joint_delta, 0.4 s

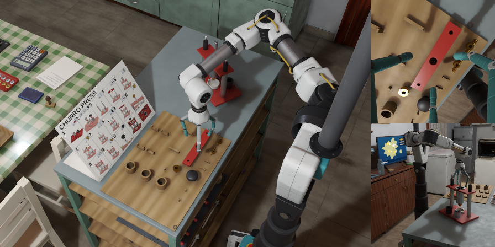R joints 98 42 -114 108 -91 70 64, 440 -128 83, 0 0 -100, -100 -1 0, 93, tips 0 -53 199, 46 27 200, -46 27 200. Torso joints 462. Base. Camera -22 767 1461, 31 -54 -78, -87 -50 0

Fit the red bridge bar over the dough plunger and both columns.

R498498492501496489505501t500501500i500499500m500499500 T499 B500500500
